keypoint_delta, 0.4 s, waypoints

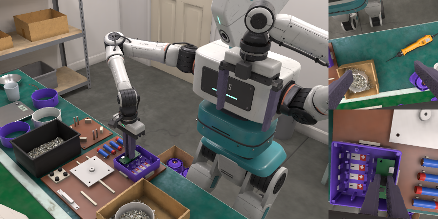R -115 871 1022, 0 100 0, -73 0 68, 13. L 216 480 730, 0 100 0, 72 0 -69, 128. Base. Camera 928, 1 54 84, 100 -3 0

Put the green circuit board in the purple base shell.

R500510500490500509509500491 L500500500 B500500500
